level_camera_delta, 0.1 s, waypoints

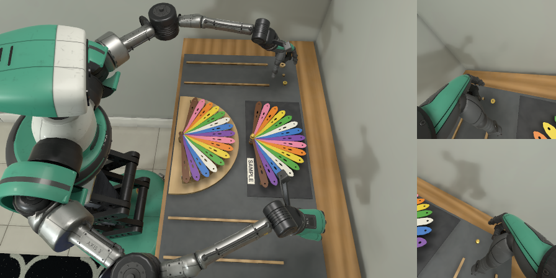R 258 843 251, 0 97 22, 100 1 -4, 72, tips 15 -12 123, 15 106 124, 6 43 74, -10 40 66, -21 39 60. L 287 834 831, 15 97 -18, -79 1 -61, 71, tips 15 12 123, 15 -105 124, 6 -44 74, -10 -40 66, -21 -39 59. Base. Camera 1768, -1 85 53, 100 1 0

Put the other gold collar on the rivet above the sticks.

R500500500500500500495t500504502i499494502m500500500r500500499l499501499 L500500500500500500496t500496501i500504501m500500500r500500500l500500500 B500501500
